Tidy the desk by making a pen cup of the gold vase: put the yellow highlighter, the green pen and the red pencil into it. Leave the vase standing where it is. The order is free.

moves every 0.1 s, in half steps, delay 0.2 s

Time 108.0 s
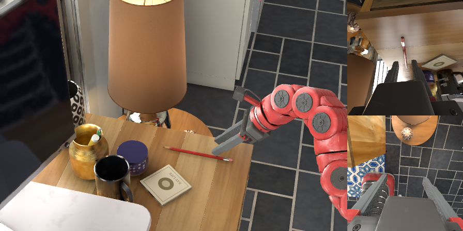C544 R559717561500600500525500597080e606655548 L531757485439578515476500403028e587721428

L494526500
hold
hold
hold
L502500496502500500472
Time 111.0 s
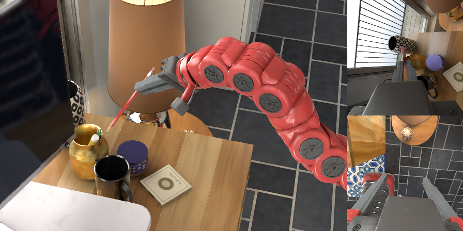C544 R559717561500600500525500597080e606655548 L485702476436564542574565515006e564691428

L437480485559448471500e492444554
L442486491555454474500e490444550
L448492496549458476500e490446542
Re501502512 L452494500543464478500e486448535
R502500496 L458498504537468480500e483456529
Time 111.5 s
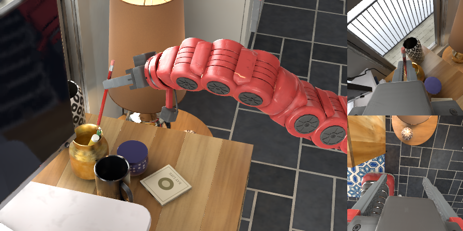C544 R559718561500600500525500597080e606655548 L470696473433559546569526568006e561678433

Re500494510 L462502504533472482500e479470521
Re499500512 L466504504527476487500e481484517
L474522501522482489500e480508511
L480524501514488493500e487520515
L490526500508492498500e493524512
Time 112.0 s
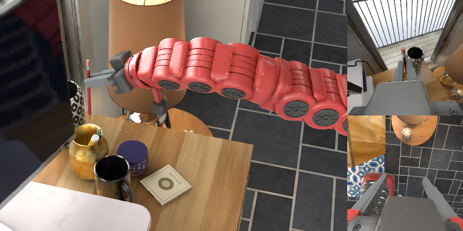C544 R559717561500600500525500597080e606654548 L461696475431556546552495585006e557669435

hold
L502510498502500500500
hold
hold
hold
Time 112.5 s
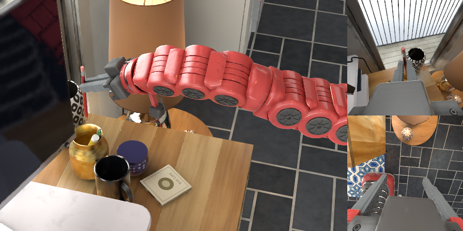C544 R559717561500600500525500597080e606656548 L459700475430555546549490587006e555674435

L502518496
L502536498
L500564502
L500584508
L498600510
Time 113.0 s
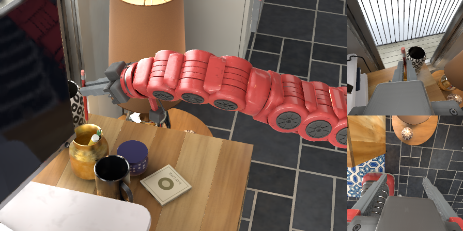C544 R559717561500600500525500597080e606656548 L459703475430555546549490587006e555676434

L498600510
L498600510
L500592510
L498572508
L500558504
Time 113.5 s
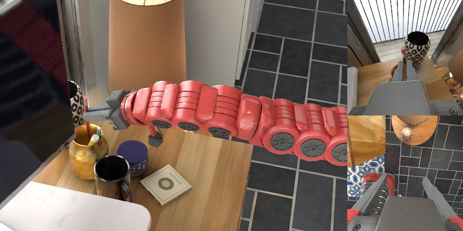C544 R559717561500600500525500597080e606656548 L458725478430555546549489587006e554691435

L500532500
L502512498
hold
hold
hold
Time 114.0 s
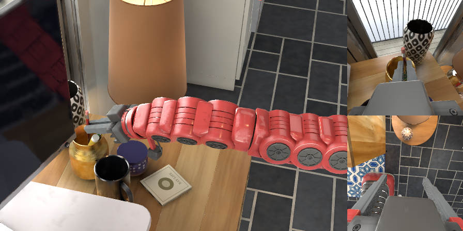C544 R559717561500600500525500597080e606656548 L458734479430555546549490587006e554698435

L500500496
hold
L500500496500500500511
hold
hold
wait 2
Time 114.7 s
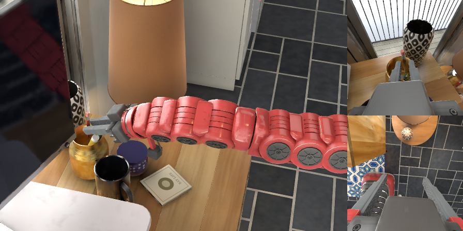C544 R559717561500600500525500597080e606656548 L458734479430555546549490587017e554697435

hold
hold
L508494492
L513484487
L523468477502498500500e522498507
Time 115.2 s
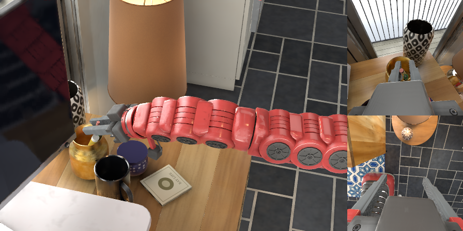C544 R559717561500600500525500597080e606656548 L458734479430555546549490587017e554697435

L531456471
L537440468
R502500498 L539426468500500500540
L541412470500500500540
L545406468500502498540
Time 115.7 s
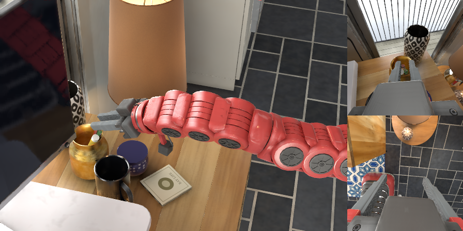C544 R559718561500600500525500597080e606655548 L464724475430555546548489587017e559699431

L541412468500500498540
R502500496 L537420472502500498540
L529438479502500500529
L519454481
L512478489
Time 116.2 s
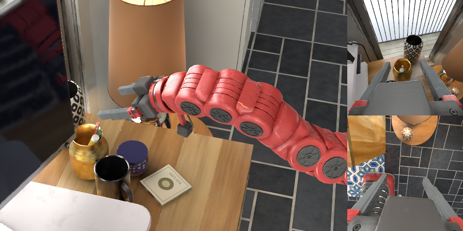C544 R559717561500600500525500597080e606655548 L473705469430555545548489587073e562693425

L506490494
hold
hold
L502500496
hold
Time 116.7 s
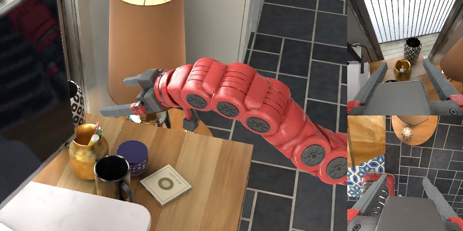C544 R559717561500600500525500597080e606655548 L475700468430555546548489587080e563690423

hold
hold
hold
hold
hold
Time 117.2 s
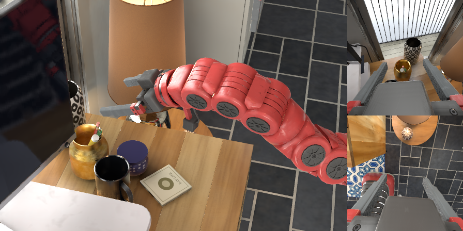C544 R559717561500600500525500597080e606655548 L475700467430555546548489587080e563690422

hold
hold
hold
hold
hold
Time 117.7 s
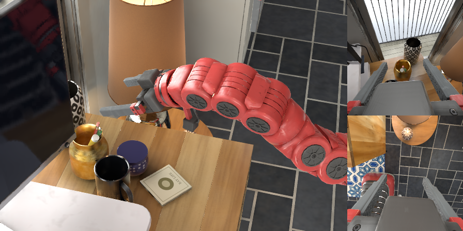C544 R559717561500600500525500597080e606655548 L475700468430555546548489587080e563690422

done
